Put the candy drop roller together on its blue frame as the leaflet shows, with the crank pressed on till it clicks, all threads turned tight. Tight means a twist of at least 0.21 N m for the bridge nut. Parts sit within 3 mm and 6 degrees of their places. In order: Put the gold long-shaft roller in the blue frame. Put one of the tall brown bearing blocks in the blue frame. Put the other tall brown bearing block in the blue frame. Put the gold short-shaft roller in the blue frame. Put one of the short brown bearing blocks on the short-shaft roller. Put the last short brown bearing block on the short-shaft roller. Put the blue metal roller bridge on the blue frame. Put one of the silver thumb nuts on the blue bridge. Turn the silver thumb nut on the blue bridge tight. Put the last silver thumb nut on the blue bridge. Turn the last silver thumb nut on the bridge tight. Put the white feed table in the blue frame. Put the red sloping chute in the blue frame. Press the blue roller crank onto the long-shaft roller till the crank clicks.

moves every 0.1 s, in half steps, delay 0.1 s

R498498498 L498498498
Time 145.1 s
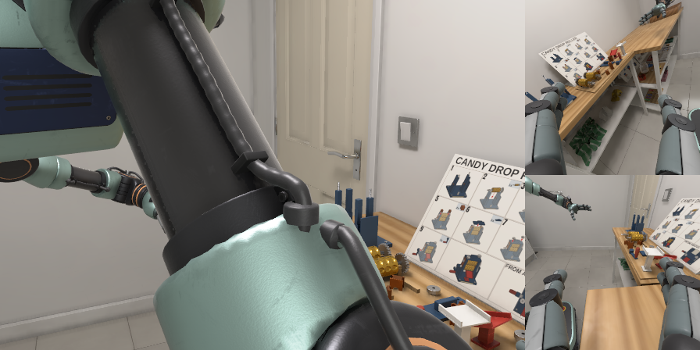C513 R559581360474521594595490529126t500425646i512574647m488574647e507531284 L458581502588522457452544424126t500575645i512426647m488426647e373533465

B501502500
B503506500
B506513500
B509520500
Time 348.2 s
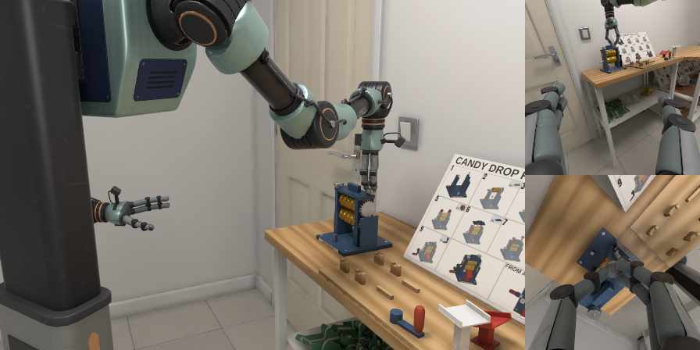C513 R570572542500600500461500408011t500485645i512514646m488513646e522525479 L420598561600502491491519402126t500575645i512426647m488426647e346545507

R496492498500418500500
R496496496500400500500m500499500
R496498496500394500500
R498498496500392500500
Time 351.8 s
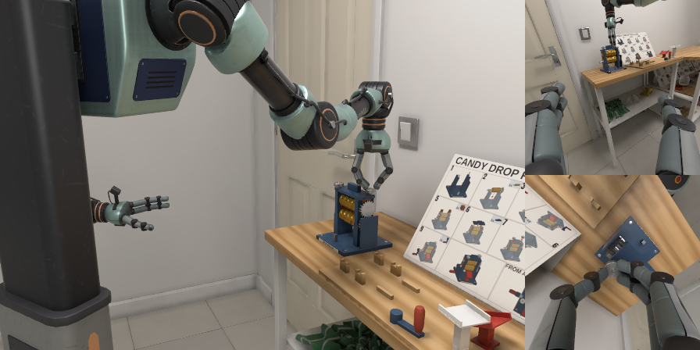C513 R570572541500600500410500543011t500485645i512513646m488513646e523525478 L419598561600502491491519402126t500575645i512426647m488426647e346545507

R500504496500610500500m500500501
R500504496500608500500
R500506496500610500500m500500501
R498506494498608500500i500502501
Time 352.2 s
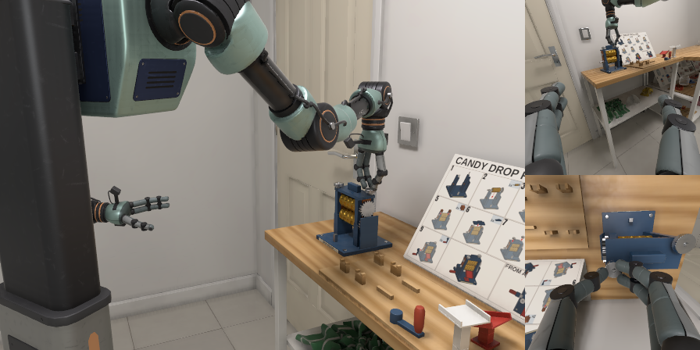C513 R570572541500600501468500595010t500485645i512512646m488513646e522526478 L419598561600502491491519402126t500575645i512426647m488426647e346545507

R498506494498610500500
R498506494500610500500i500503501
R498506494500608500500
R498506496500608502500
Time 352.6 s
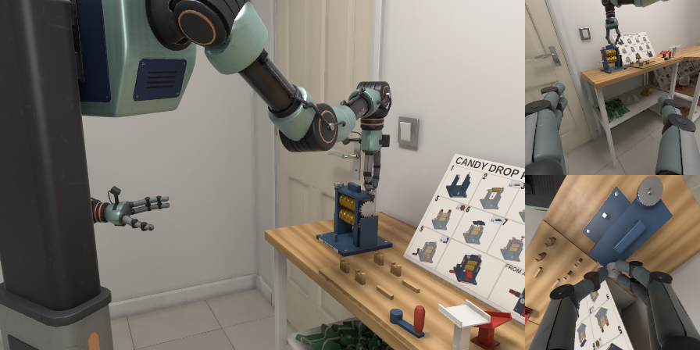C513 R569572541501600500545499589010t500485645i512512646m488514647e522526478 L419598561600502491491519402126t500575645i512426647m488426647e346545507

R498506496500606502500i500503501
R500506496500610500500
R498506496498610500500
R498506496500610502500
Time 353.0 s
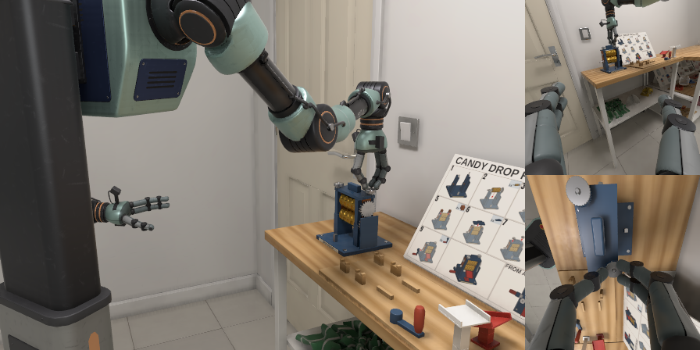C513 R569572541501600501595499531011t500485645i512513647m488514647e522526478 L419598561600502491491519402126t500575645i512426647m488426647e346545507

R500506496500610502500
R500506496500608502500m500499500
R500506496500610502500
R500506496500610502500
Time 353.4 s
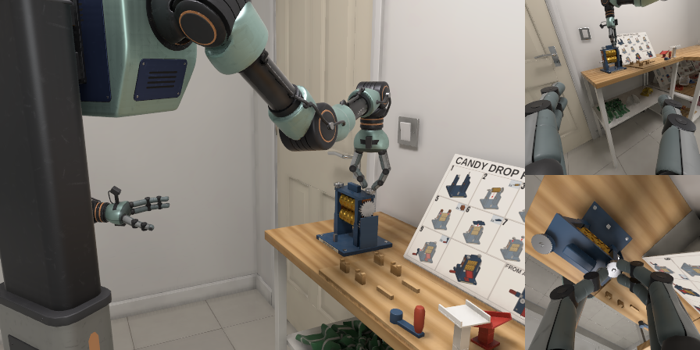C513 R570572542501600500588499453011t500485645i512514647m488514647e522525479 L419598561600502491491519402126t500575645i512426647m488426647e346545507

R500506496500610500500
R500506496500608500500
R498506498502608502500
R500506498502608502500m500500501
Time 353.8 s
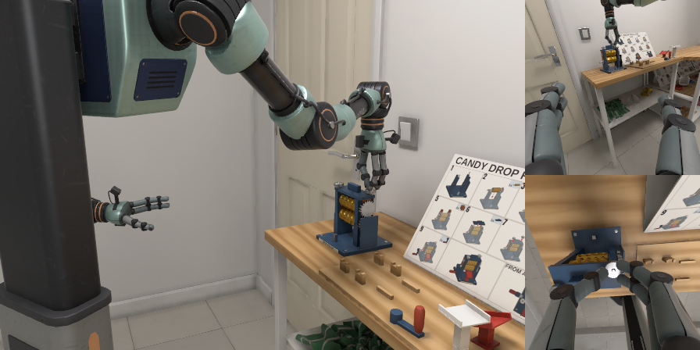C513 R570572542501600500537499407011t500485645i512513647m488513646e522525479 L419598561600502491491519402126t500575645i512426647m488426647e346545507

R500506496500602500500
R498506498500564500500
Ri500501500
R498506498i500499500
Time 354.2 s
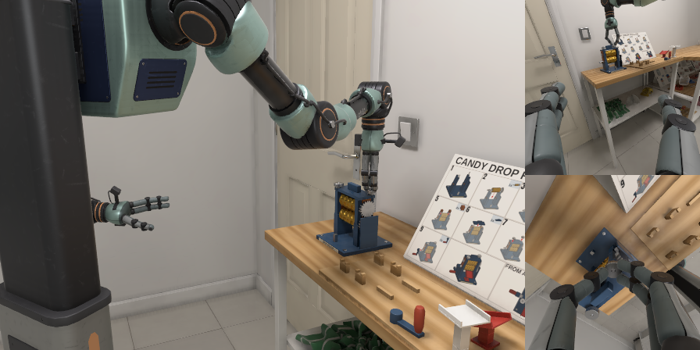C513 R570572542501600500462500407011t500485645i512515647m488513647e522525479 L419598561600502491491519402126t500575645i512426647m488426647e346545507

Ri500498499
hold
R498498498m500501501
R498490498500494500500
R498490500500458500500
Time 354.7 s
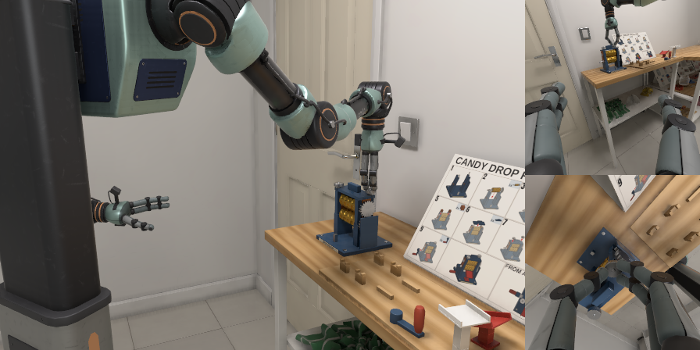C513 R570572542501600500461500408011t500485645i512514647m488513647e522525479 L419598561600502491491519402126t500575645i512426647m488426647e346545507

R498492498500416500500
R496496496500398500500m500500499
R496498496500394500500
R496498496500394500500
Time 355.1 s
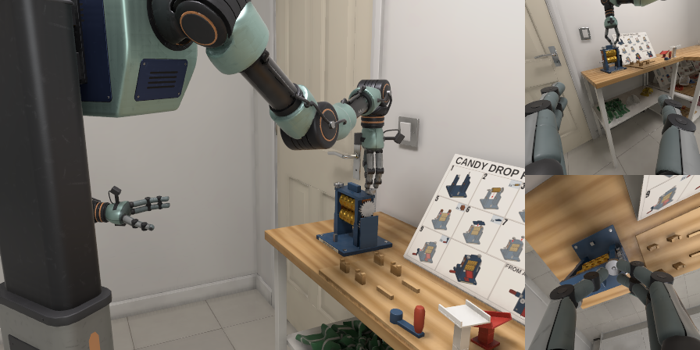C513 R570571542501600500512500401011t500485645i512513646m488513647e522525479 L419598561600502491491519402126t500575645i512426647m488426647e346545507

R498498496500394500500
R498500496500392500500
R498498496500394500500
R498498496498394500500
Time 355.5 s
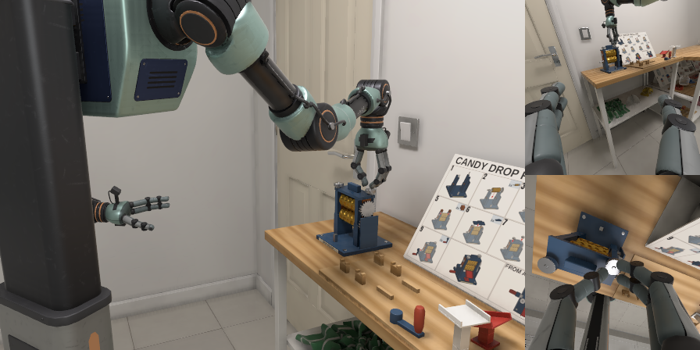C513 R569571541501600500580500440011t500485645i512513646m488513646e522526478 L420598561600502491491519402126t500575645i512426647m488426647e346545507

R500498494498392500500
R500498496500394500500
R500498494500392500500
R500498494500392500500
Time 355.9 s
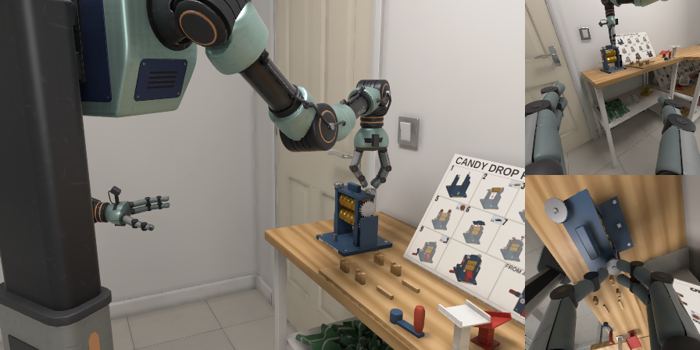C513 R569571541501600500599499516011t500485645i512513646m488513646e522526478 L419598561600502491491519402126t500575645i512426647m488426647e346545507

R500498496500394500500
R500498496498392500500
R502498496498392500500
R502498498500392502500
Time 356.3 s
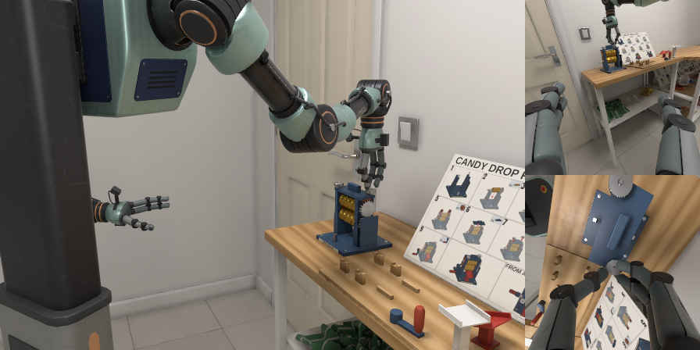C513 R569571541501600500565499576011t500485645i512513646m488513646e522526478 L420598561600502491491519402126t500575645i512426647m488426647e346545507

R502498498500392502500
R502498498500392500500
R502498498500392500500
R502498498500390500500
